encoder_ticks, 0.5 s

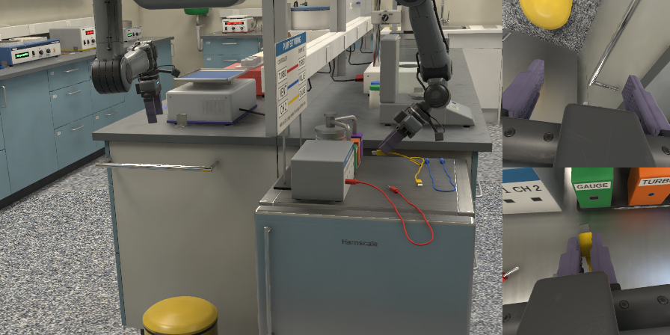R joints 0 75 -59 66 -46 48 -21, 160 -510 83, -2 69 -72, 100 3 -1, 15. L joints -23 -4 0 121 4 -94 88, 317 225 154, 8 -7 -99, 99 8 7, 94. Torso joints 670. Base. Camera -1777 -414 562, 95 15 -27, 14 -99 -3
2053,2899,1379,2795,1530,2593,1808,15,1791,2001,2049,3429,2099,975,3055,94,670,0,0,2048

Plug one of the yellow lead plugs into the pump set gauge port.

1903,2904,1497,2868,1687,2565,1973,0,1791,2002,2048,3429,2099,975,3056,94,670,0,0,2048
